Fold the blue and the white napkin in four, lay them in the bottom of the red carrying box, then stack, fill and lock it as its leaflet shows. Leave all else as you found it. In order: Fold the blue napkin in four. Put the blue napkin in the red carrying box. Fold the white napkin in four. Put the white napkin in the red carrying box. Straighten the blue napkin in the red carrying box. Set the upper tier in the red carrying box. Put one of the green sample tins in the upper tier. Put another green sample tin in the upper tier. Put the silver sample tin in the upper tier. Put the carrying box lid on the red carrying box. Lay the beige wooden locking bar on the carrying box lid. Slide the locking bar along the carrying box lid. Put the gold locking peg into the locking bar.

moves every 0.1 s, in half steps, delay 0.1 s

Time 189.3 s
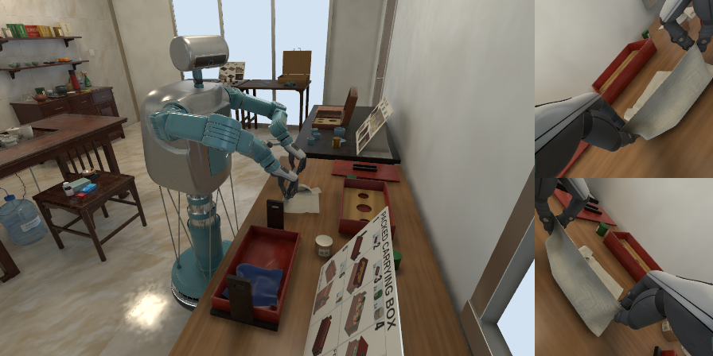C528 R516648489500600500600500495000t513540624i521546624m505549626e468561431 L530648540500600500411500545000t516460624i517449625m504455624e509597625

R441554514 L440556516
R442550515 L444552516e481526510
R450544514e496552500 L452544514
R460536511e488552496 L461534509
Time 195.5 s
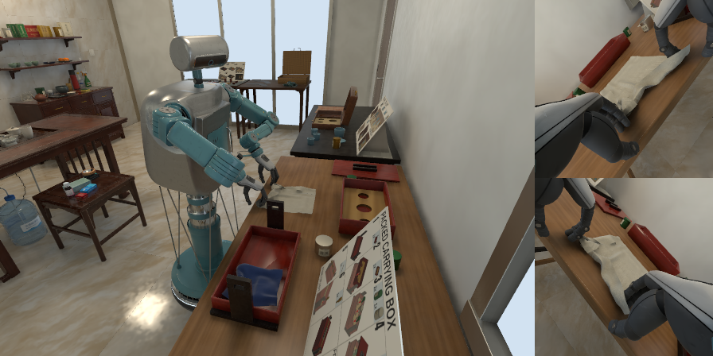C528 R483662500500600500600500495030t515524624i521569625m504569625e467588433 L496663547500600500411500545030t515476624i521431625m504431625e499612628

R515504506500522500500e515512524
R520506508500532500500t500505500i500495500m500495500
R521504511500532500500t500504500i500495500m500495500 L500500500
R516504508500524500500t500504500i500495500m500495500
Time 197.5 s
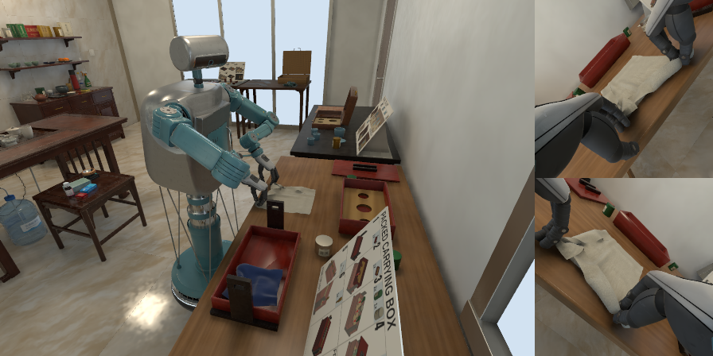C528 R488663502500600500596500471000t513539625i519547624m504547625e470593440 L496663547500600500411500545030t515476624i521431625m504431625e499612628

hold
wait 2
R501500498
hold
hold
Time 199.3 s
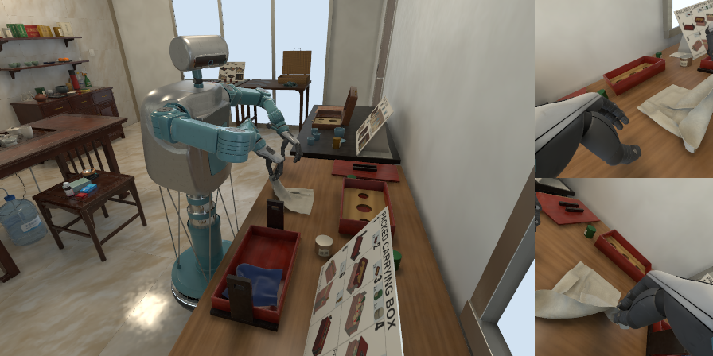C528 R506631503499600500594501466000t513539625i520547624m503546625e475572439 L526638560483590459407500538042t515482624i521425626m504425625e489584657

R542420502500504500500 L576488476453492516500
R540422501500506500500 L562494472461492514500
R538424500 L548496478469492511500
R534428500498504499500 L527498487483496507500
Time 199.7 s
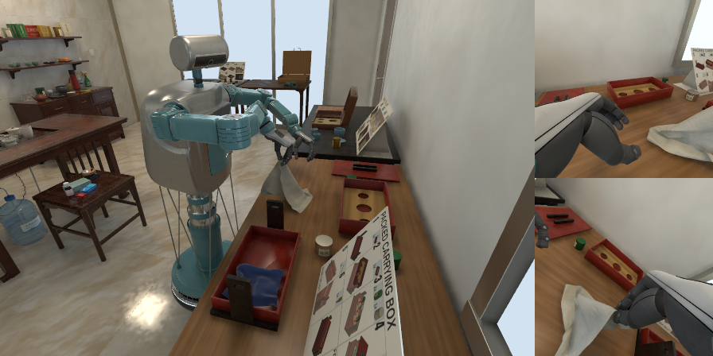C528 R515614503499600500593501463000t513539625i520547624m503546625e475563440 L540635554477571433405500532042t515482624i521425626m504425625e491585655

R530432500499504497500e501458512
R528432499501504498500e499458511 L500500500498500499500
R528432499500504500500
R526432498
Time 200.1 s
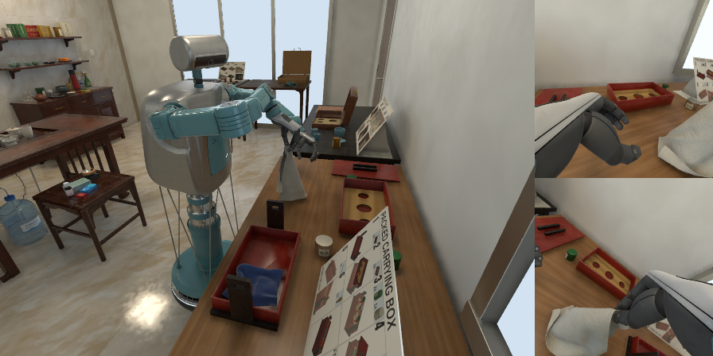C528 R521599503500600500592500461000t513539625i520547624m503546625e475555442 L543634553477567429405500531042t515482624i521425626m504425625e492586654

R526432498500502500500
R526432498500504500500
R523436499
R521458499500504500500
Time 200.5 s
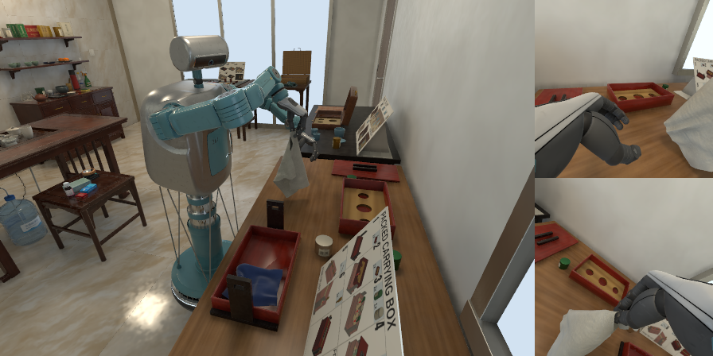C528 R526585502499600500591501458000t513539625i520547624m503546625e476548445 L543634553477567429405500531042t515482624i521425626m504425625e492586654

R516486499
R510510498
R503524499
R500520500
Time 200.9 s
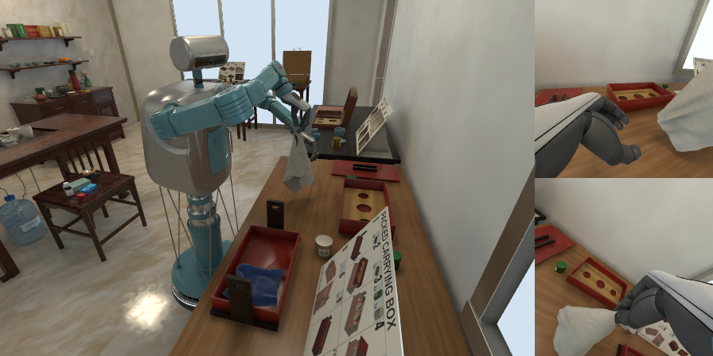C528 R529583502499600500590501457000t513539625i520547624m503546625e476546447 L543634553477567429405500531042t515482624i521425626m504425625e492586654

hold
hold
hold
hold
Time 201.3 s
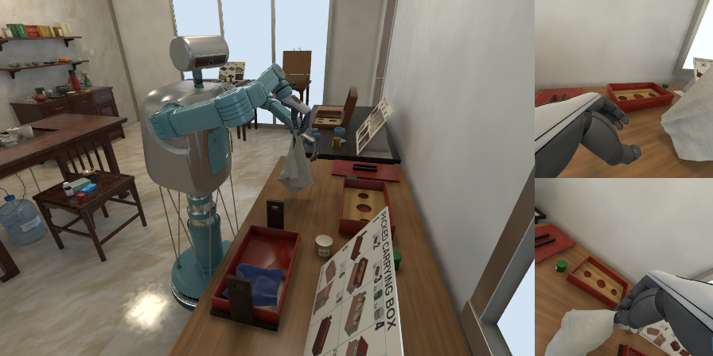C528 R529584502499600500590501457000t513539625i520547624m503546625e476547447 L543634553477567429405500531042t515482624i521425626m504425625e492586654

hold
hold
hold
hold
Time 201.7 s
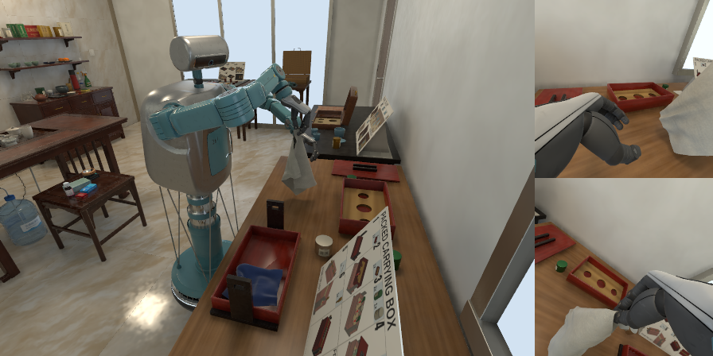C528 R529584502499600500590501457000t513539625i520547624m503546625e476547447 L543634553477567429405500531042t515482624i521425626m504425625e492586654

hold
hold
hold
hold
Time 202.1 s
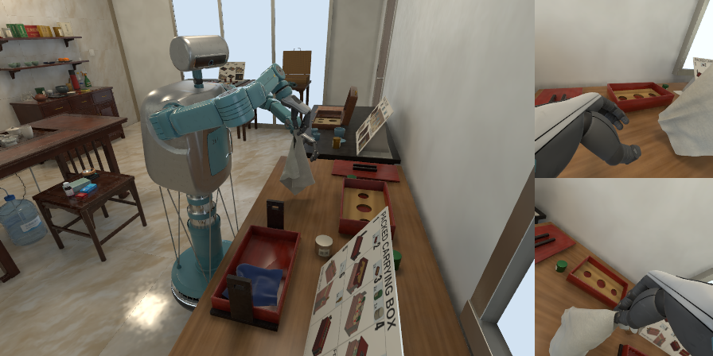C528 R529584502499600500590501457000t513539625i520547624m503546625e476547447 L543634553477567429405500531042t515482624i521425626m504425625e492586654

hold
hold
hold
hold
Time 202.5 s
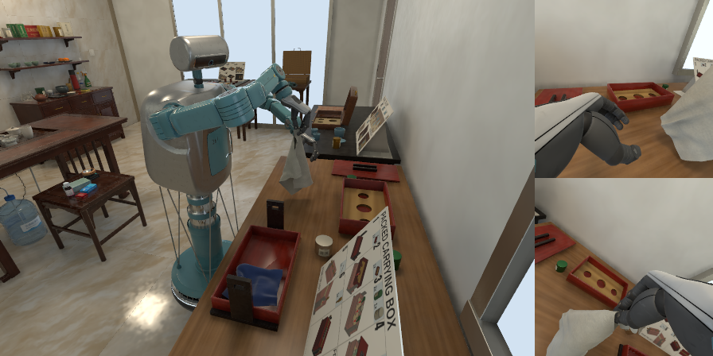C528 R529584502499600500590501457000t513539625i520547624m503546625e476547447 L543634553477567429405500531042t515482624i521425626m504425625e492586654

hold
hold
hold
hold
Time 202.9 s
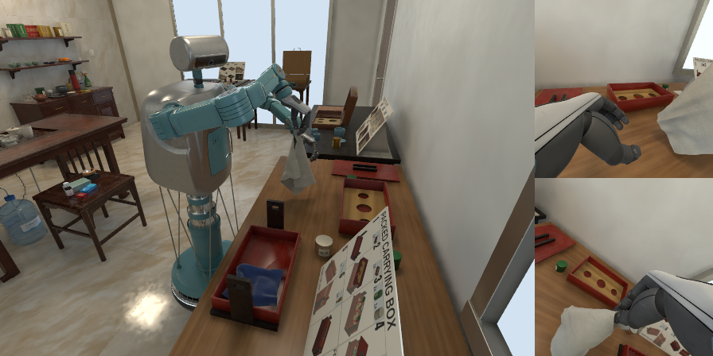C528 R529584502499600500590501457000t513539625i520547624m503546625e476547447 L543634553477567429405500531042t515482624i521425626m504425625e492586654

hold
hold
hold
hold
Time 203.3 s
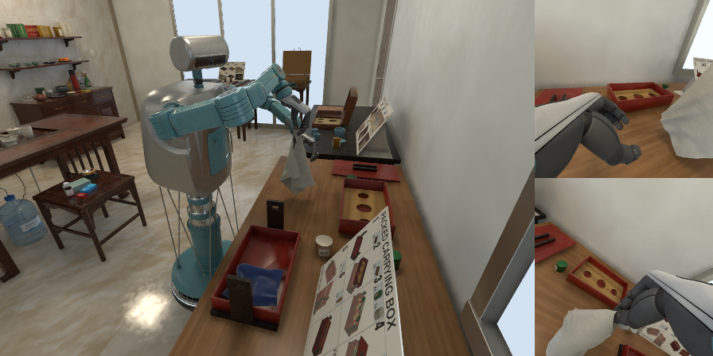C528 R529584502499600500590501457000t513539625i520547624m503546625e476547447 L543634553477567429405500531042t515482624i521425626m504425625e492586654

hold
hold
hold
hold
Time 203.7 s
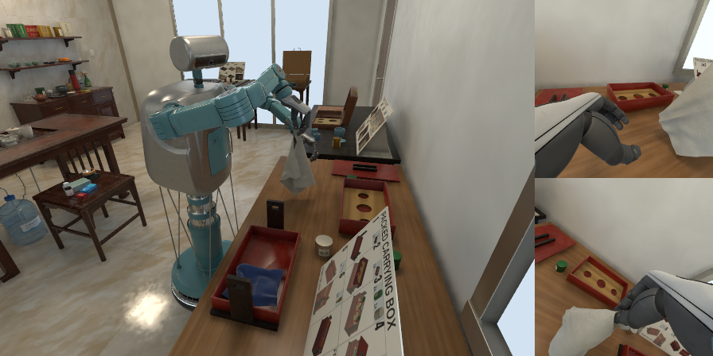C528 R529584502499600500590501457000t513539625i520547624m503546625e476547447 L543634553477567429405500531042t515482624i521425626m504425625e492586654

hold
hold
hold
hold
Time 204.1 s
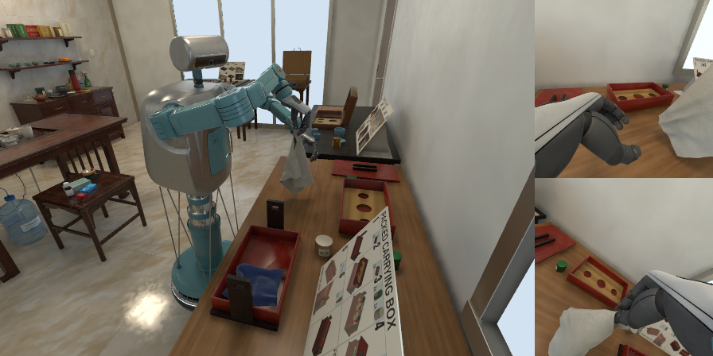C528 R529584502499600500590501457000t513539625i520547624m503546625e476547447 L543634553477567429405500531042t515482624i521425626m504425625e492586654

hold
hold
hold
hold
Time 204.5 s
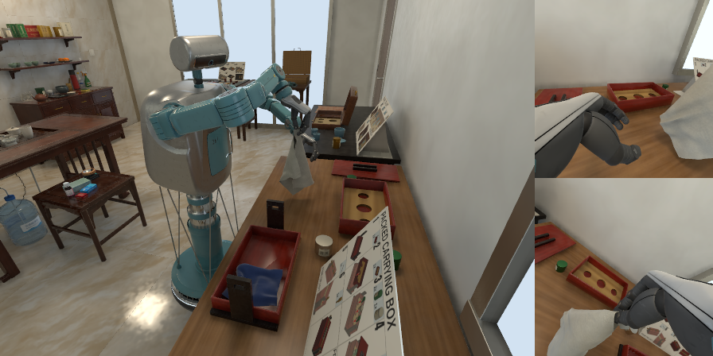C528 R529584502499600500590501457000t513539625i520547624m503546625e476547447 L543634553477567429405500531042t515482624i521425626m504425625e492586654

hold
hold
hold
hold
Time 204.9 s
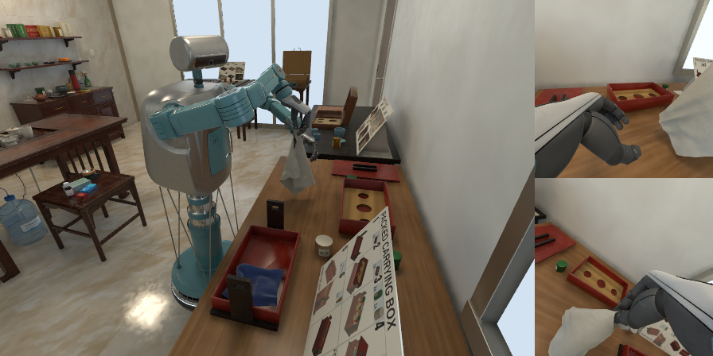C528 R529584502499600500590501457000t513539625i520547624m503546625e476547447 L543634553477567429405500531042t515482624i521425626m504425625e492586654

hold
hold
hold
hold
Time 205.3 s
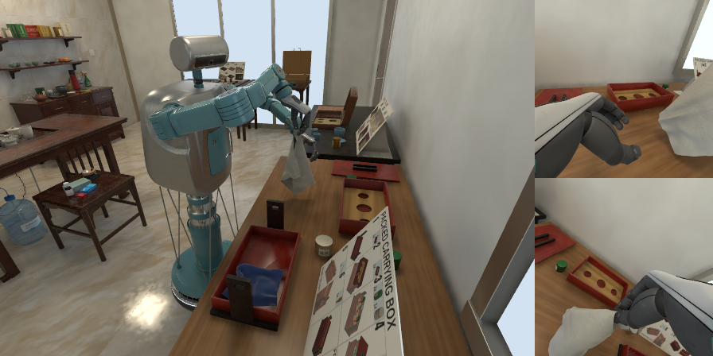C528 R529584502499600500590501457000t513539625i520547624m503546625e476547447 L543634553477567429405500531042t515482624i521425626m504425625e492586654

hold
R498498499500488500500e494496490 L498502499
R497496501500476500500 L499502497500502500500
R496494500500462500500 L499502497
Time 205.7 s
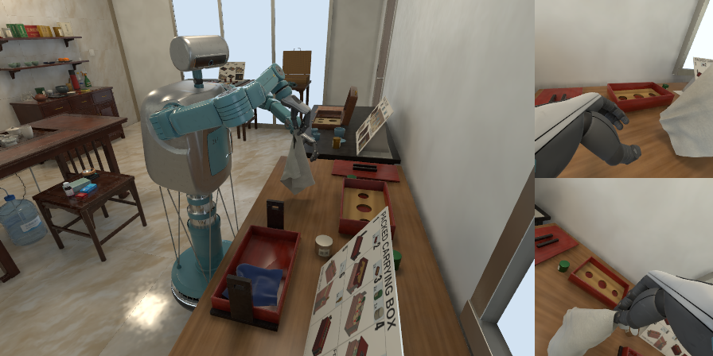C528 R529584502499600500593500463000t513539625i520547624m503546625e476547446 L542635553477567429405500531042t515482624i521425626m504425625e492586654

R495494502500452500500 L501502498499504502500
R493492501501446498500 L501502498
R492490503500442500500 L501502498497504501500
R492490503500442500500e479514467 L499502497
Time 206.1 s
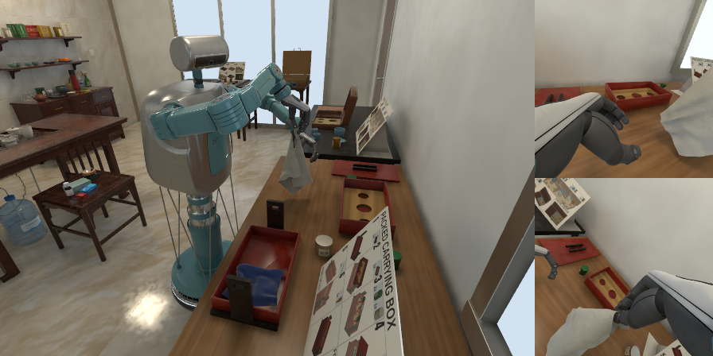C528 R528583502500600499600500497000t513539625i520547624m503547625e472549439 L542635553475566430406500534042t515482624i521425626m504425625e493586653

R492490503500442500500e481512472 L499502497498504499500
R492492503502442501500 L499502497499506502500
R493492501502442501500 L501504498499506502500
R493492501500444500500 L501504498497506501500
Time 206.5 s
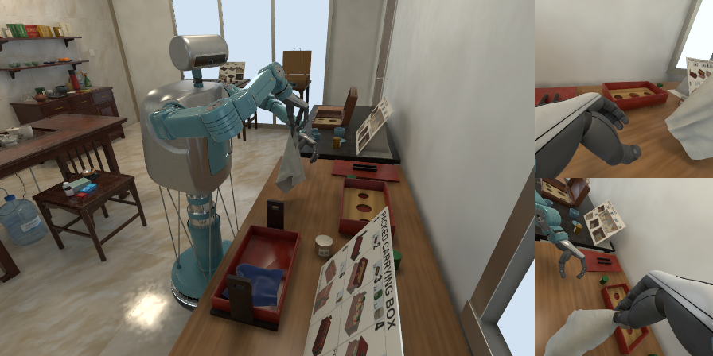C528 R526581503500600500592500538000t512539625i520546624m503547625e469553434 L542635552472565430407499537042t515482624i521425626m504425625e493586653

R492492503500442500500 L500504496497506501500
R492496503500442500500 L499506497499506502500
R493496501500442500500 L500504496497506501500
R493498501498442499500 L500504496497506501500
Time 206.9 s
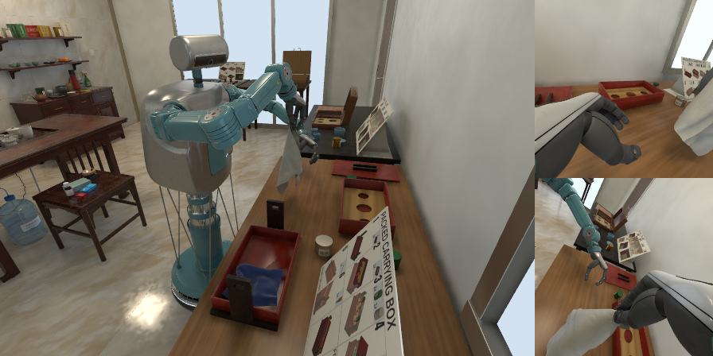C528 R524579503500600500569500573000t511540625i520545624m502547625e468557432 L542636552468564430409499541042t515482624i521425626m504425625e493588652

R495498502500442500500 L499506497497508501500
R494498503500442500500 L499506497497508501500
R493498501500442500500 L500506496496506503500
R492498503498442499500e520502526 L500504496496506503500
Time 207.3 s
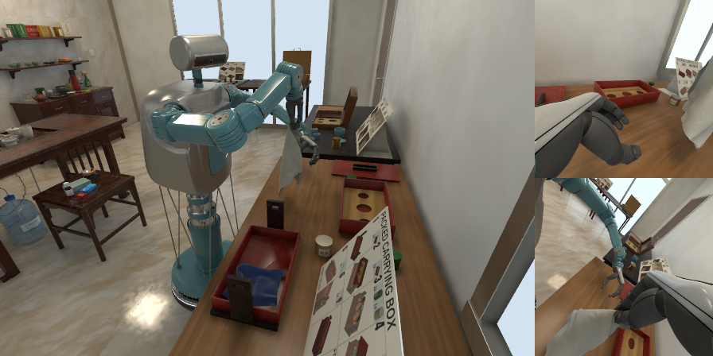C528 R523579504500600500533500594000t511540625i520545624m502548625e471561435 L542637551464562430411500546042t515482624i521425626m504425625e494591650

R493498501498442499500 L500504496497506501500
R493498501500442500500 L500502496497508501500
R492500503500444500500 L499504497
R494502503500444500500 L501504498499506502500
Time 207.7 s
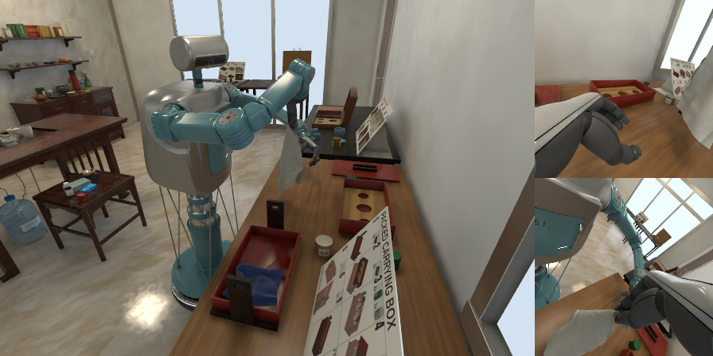C528 R521578504500600500491500600000t511540625i520545624m502548625e476562441 L542638550460560431414500550042t515482624i521425626m504425625e494594649

R494502503498442499500 L501504498499506502500
R493504501498442499500e519486541 L500504496497506501500
R493504501500442500500e515474540
R492504503500442500500e510462537 L499502497499504502500
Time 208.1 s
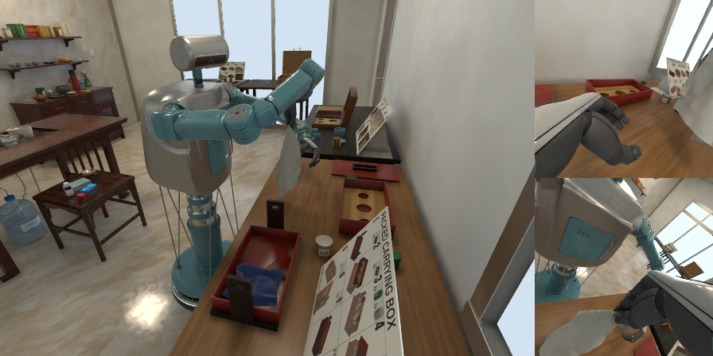C528 R520579504501600500451500587000t510539625i520544623m502548626e481561450 L541639549456559432416500554042t515482624i521425626m504425625e495596647

R492504503498442499500e509456539 L501502498e505498496
R495504502498444499500e506458541 L501504498498504499500e505498496
R494504503500444500500e505456543 L501502498498504499500e502502496
R492506503500444500500e500446543 L498502499
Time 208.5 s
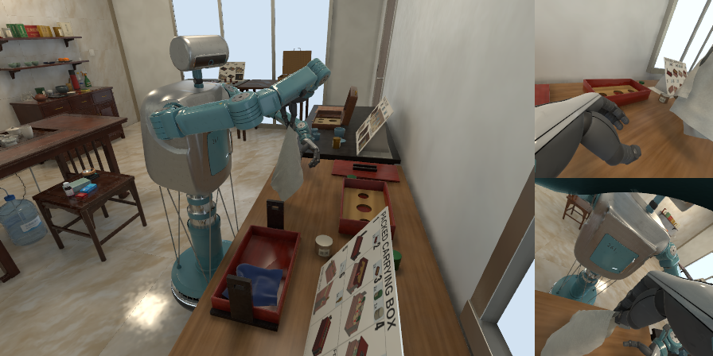C528 R518580505501600500420501560000t510539625i520544623m502548626e483553458 L542639549455558433417500556042t515482624i521425626m504425625e495596646

R495504502500448500500e489436546 L499502497499502502500
R496500500501460498500e490442540
R497502501501474498500e491460529
R498502499498486499500 L502500501500502500500
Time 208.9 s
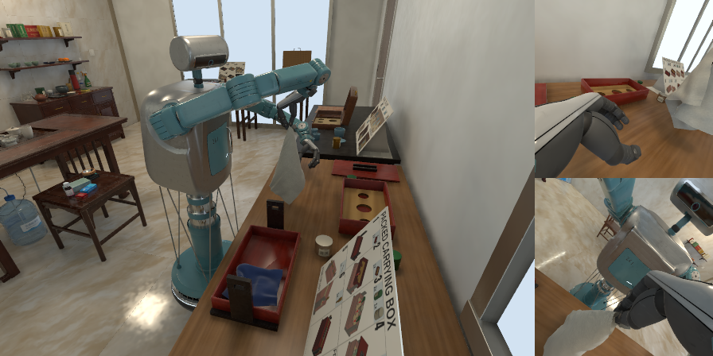C528 R517580505501600501405501530000t510539625i520543623m502549626e482541467 L541640548453558433418500557042t515482624i521425626m504425625e496597645

hold
hold
hold
hold
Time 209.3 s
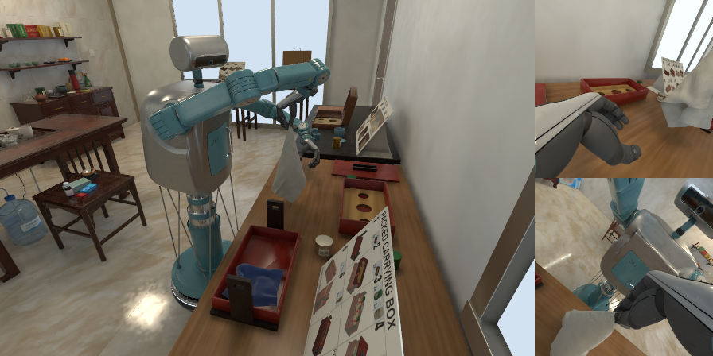C528 R517581505501600500404501527000t510539625i520543623m502549626e481539469 L541640549453558433418500558042t515482624i521425626m504425625e496597645

hold
hold
hold
hold
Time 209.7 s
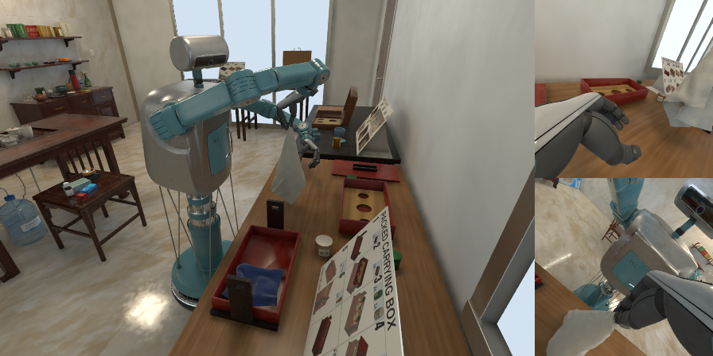C528 R517581505501600500404501527000t510539625i520543623m502549626e481539469 L541640549453558433418500558042t515482624i521425626m504425625e496597645

hold
hold
hold
hold
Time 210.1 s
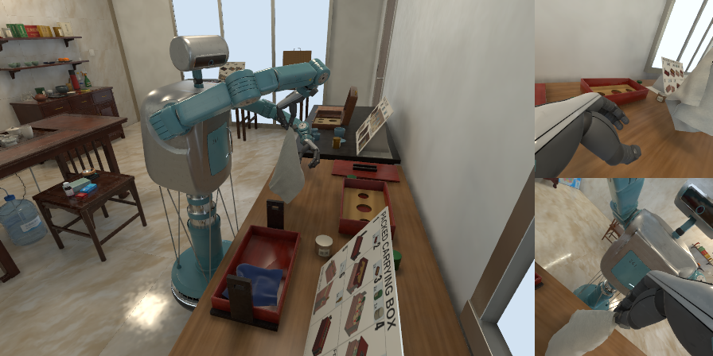C528 R517581505501600500404501527000t510539625i520543623m502549626e481539469 L541640549453558433418500558042t515482624i521425626m504425625e496597645

hold
hold
hold
hold
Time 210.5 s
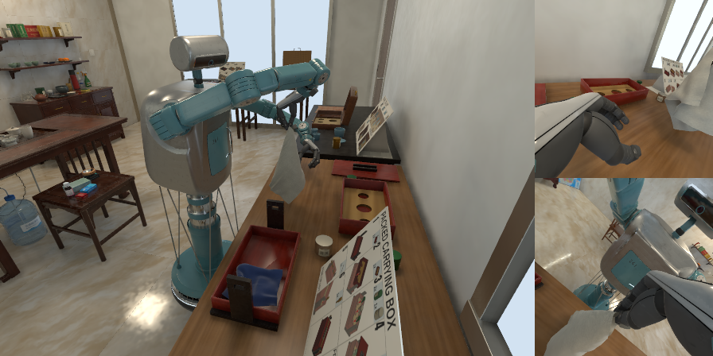C528 R517581505501600500404501527000t510539625i520544623m502549626e481539469 L541640549453558433418500558042t515482624i521425626m504425625e496597645

hold
hold
hold
hold
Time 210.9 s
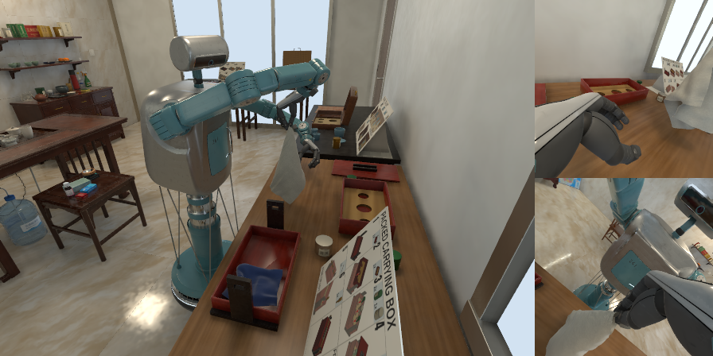C528 R517581505501600500404501527000t510539625i520544623m502549626e481539469 L541640549453558433418500558042t515482624i521425626m504425625e496597645

hold
hold
hold
L493500478493500505500t500498500i500503500m500503500
L486500457483498511500t500497500i500502500m500501500
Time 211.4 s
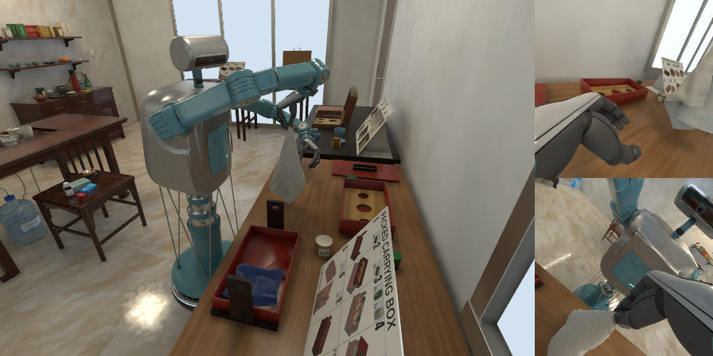C528 R517581505501600500404501527000t510539625i520544623m502549626e481539469 L541640548452557433418500558042t515482624i521425626m504425625e496597645

L480500438476498517500t500491499i500506499m500503499
L477500427471500521500t500499500i500501500m500501500
L474500421469500520500t500494499i500505499m500503499
L473500423472500519500t500502500i500499500m500501500
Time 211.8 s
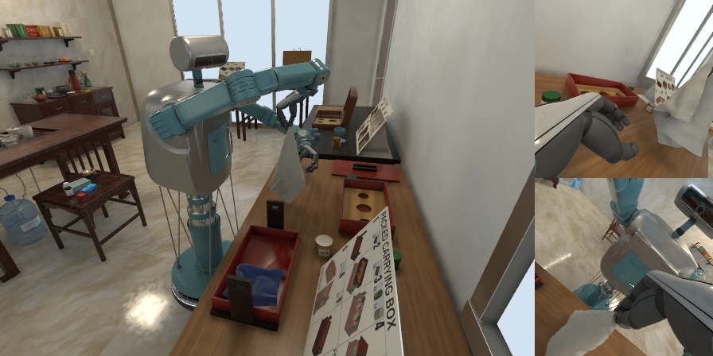C528 R517581505501600500404501527000t510539625i520544623m502549626e481539469 L537639534446537424418500558033t515476624i521429625m504428625e496606638

L474500432478500516500i500499500e495540457
L475500444486498509500t500503501
L473500452494498503500
L470502457497500501500
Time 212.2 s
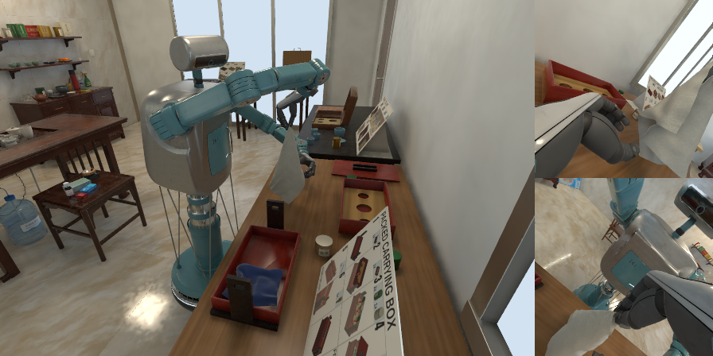C528 R517581505501600500404501527000t510539625i520544623m502549626e481539469 L531638521444522420418500557034t515478624i521429625m504429625e495615629

L470502457
L472502458
L473500461
L476500467
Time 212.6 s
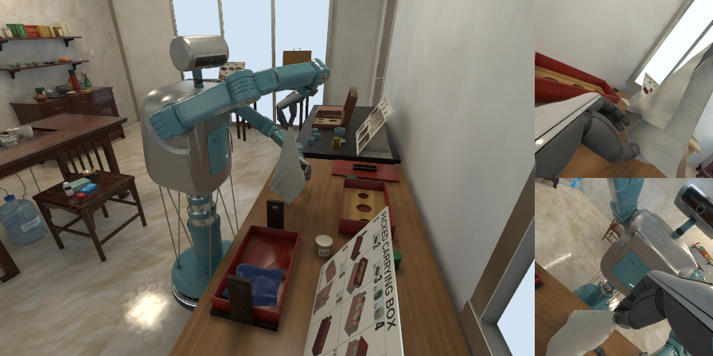C528 R517581505501600500404501527000t510539625i520544623m502549626e481539469 L525639512444521420418500557034t515478624i521429625m504429625e495617625

L485500481
hold
L500500500
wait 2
L499498497t500494500i500504500m500504500
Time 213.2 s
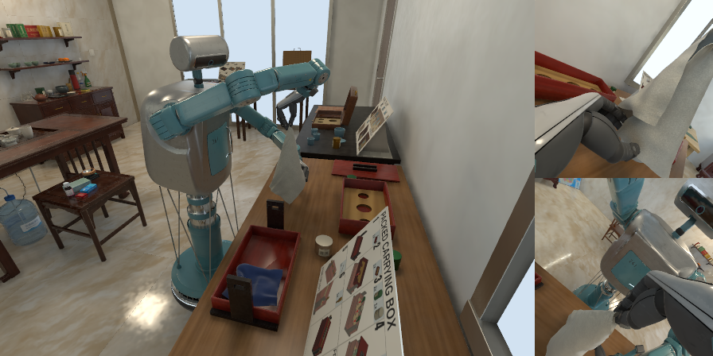C528 R517581505501600500404501527000t510539625i520544623m502549626e481539469 L523638508444521420418500557034t515478624i521429625m504429625e496618623

L499496497
Lt500495500i500504500m500504500
L500498500t500495500i500504500m500504500
Lt500496500i500504500m500504500
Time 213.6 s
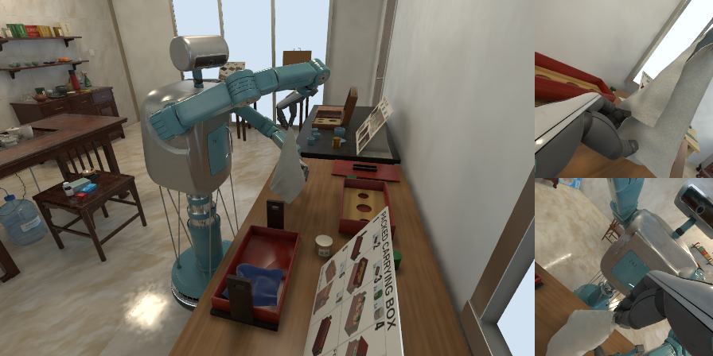C528 R517581505501600500404501527000t510539625i520544623m502549626e481539469 L522638508444521420418500557024t516472624i521433625m504433625e496617623

Lt500496500i500504500m500504500
Lt499496500i500504500m500504500
Lt499496500i500504500m500504500
Lt500495500i500504500m500504500
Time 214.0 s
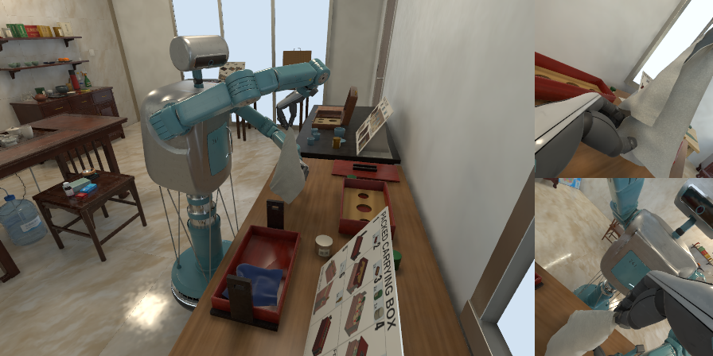C528 R517581505501600500404501527000t510539625i520544623m502549626e481539469 L522638508444521420418500557014t515467625i521438625m504438625e496617623

Lt500495500i500504500m500504500
Lt500495500i500504500m500505500
Lt500495500i500504500m500505500
Lt500495500i500505500m500505500
